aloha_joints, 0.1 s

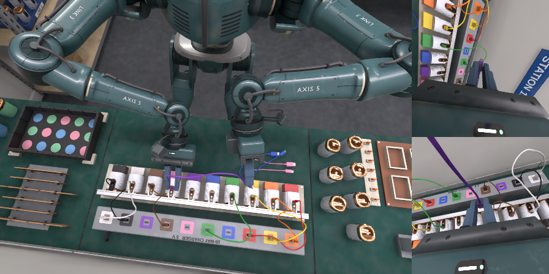R joints 99 19 -119 111 33 -73 -68, 532 -46 188, 79 1 -61, 1 -100 0, 15. L joints 105 38 -101 121 54 -89 6, 505 147 295, 69 18 -70, 69 11 71, 11. Torso joints 422. Base. Camera 606 63 825, -34 -5 -94, -13 99 -1
[1.824, 0.655, -1.765, 2.116, 0.934, -1.556, 0.107, 0.10, 1.723, 0.335, -2.075, 1.937, 0.571, -1.281, -1.184, 0.13, 0.422, 0.000, 0.000, 0.000]

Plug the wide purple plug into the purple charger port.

[1.697, 0.525, -1.723, 2.031, 0.858, -1.566, 0.466, 0.00, 1.731, 0.430, -2.096, 1.806, 0.583, -1.100, -1.319, 0.00, 0.421, 0.000, 0.000, 0.000]
